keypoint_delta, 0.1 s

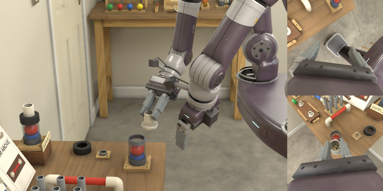R 6 636 1335, -47 64 -61, -79 0 61, 32. L 119 572 1087, -6 90 43, 71 -26 65, 94. Camera 789, -1 40 92, 100 2 0

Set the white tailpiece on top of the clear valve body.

R476499469491500505507500493 L500500499499500501499500501
